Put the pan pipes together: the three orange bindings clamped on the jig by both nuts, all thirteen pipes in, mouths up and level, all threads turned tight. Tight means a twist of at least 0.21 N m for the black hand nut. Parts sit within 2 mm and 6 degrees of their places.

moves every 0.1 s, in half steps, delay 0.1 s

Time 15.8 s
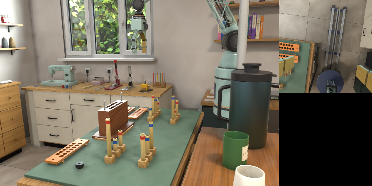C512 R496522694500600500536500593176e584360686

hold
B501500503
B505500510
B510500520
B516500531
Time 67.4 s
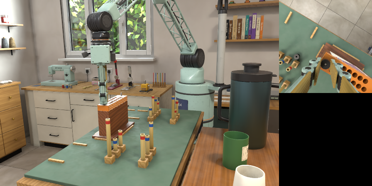C512 R452564522500600500504500600027e517423604

R498498499500582500500
R498498499501584498500
R498498499501584498500
R498498499500584500500
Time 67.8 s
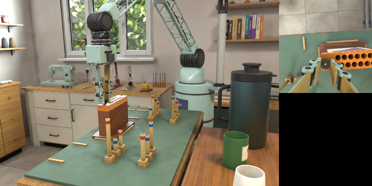C512 R452564522500600500560500580027e517423603

R500498500500582500500
R500498500500582500500
R500498500500584500500
R498498499500584500500
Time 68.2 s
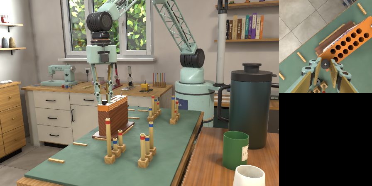C512 R452564522500600500595500532027e517423603

R498498499500584500500
R500498500500584500500
R500498500500566500500
R500498500500532500500
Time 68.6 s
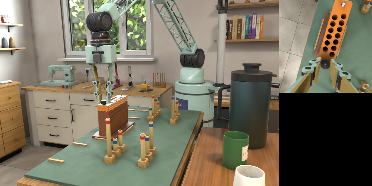C512 R452564522500600500596500472027e517423603

hold
R500498500500500500500
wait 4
R500496500
hold
hold
R500496500500500500510
hold
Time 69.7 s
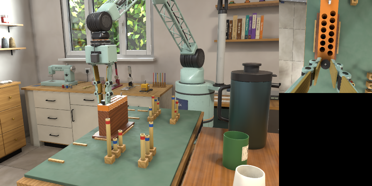C512 R452564522500600500591500458027e517423603

hold
hold
R500502500500482500500
R500500500500450500500
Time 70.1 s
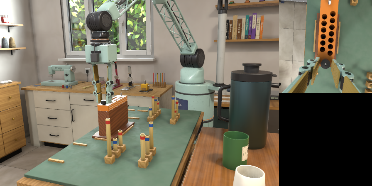C512 R452563522500600500591500459037e517423603

R500500500500424500500
R500500500500416500500
R500500500500416500500
R500500500500416500500
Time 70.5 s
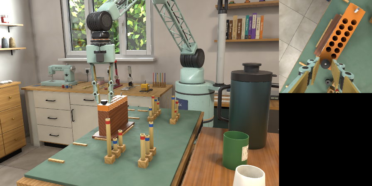C512 R452563522500600500599500510037e517423603

R500500500500416500500
R500500500500416500500
R500500500500416500500
R500500500500416500500
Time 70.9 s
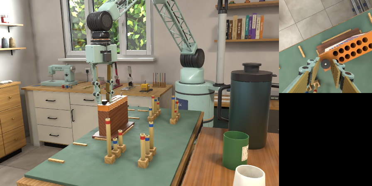C512 R452563522500600500576500566037e517423603

R500500500500416500500
R500500500500416500500
R500500500500416500500
R500500500500418500500
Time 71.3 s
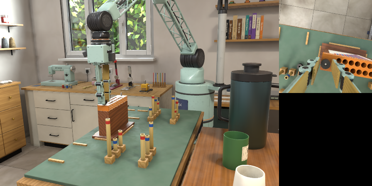C512 R452563522500600500524500597037e517423604

R500500500500418500500
R500500500500416500500
R500500500500416500500
R500500500500416500500
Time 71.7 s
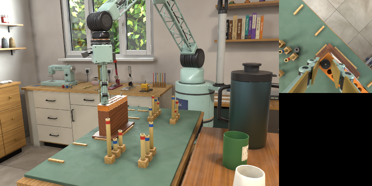C512 R452563522500600500465500594037e517423604

R500500500500416500500
R500500500502416501500
R500500500502416501500
R500500500500416500500
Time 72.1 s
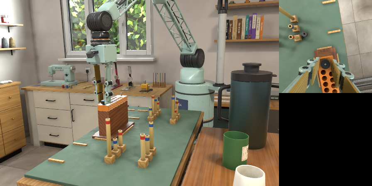C512 R452563522500600500418500557037e517423604

R500500500500416500500
R500500500500416500500
R500500500500418500500
R500500500500418500500
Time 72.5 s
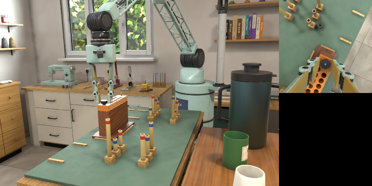C512 R452563522500600500400500499037e517423604

R500500500500416500500
R500500500500416500500
R500500500500416500500
R500500500500416500500
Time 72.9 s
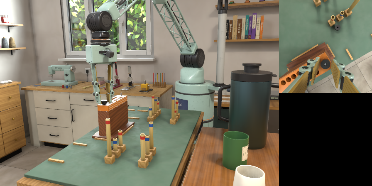C512 R452563522500600500418500443037e517423604

R500500500500416500500
R500500500500416500500
R500500500500416500500
R500500500500418500500
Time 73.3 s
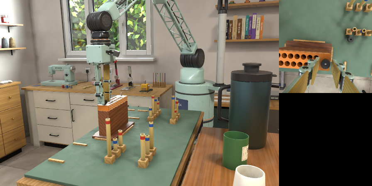C512 R452563522500600500466500406037e517423604

R500500500500434500500
R500500500500458500500
R500500500500480500500
hold
